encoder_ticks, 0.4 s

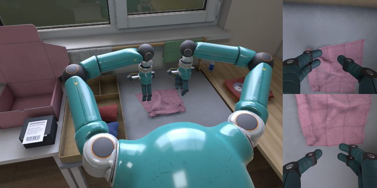R joints 130 74 -76 112 106 -94 69, 488 -173 82, 0 -1 -100, 100 -2 0, 33, tips 0 -25 145, 12 27 147, -12 24 147. L joints 134 48 -75 99 -75 95 81, 485 19 84, -1 1 -100, 100 -1 -1, 33, tips 0 24 146, 12 -24 147, -12 -27 147. Torso joints 262. Base. Camera -224 179 721, 74 -15 -65, -20 -98 0
3527,2887,1188,3319,3255,979,2832,33,0,-25,145,12,27,147,-12,24,147,3572,2595,1194,3174,1196,3126,2972,33,0,24,146,12,-24,147,-12,-27,147,262,0,0,2048

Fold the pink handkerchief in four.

3488,2872,1172,3337,3216,1019,2850,25,0,-18,145,12,21,146,-12,19,146,3546,2562,1172,3172,1164,3092,2974,24,0,18,144,12,-19,146,-12,-21,146,265,0,0,2048
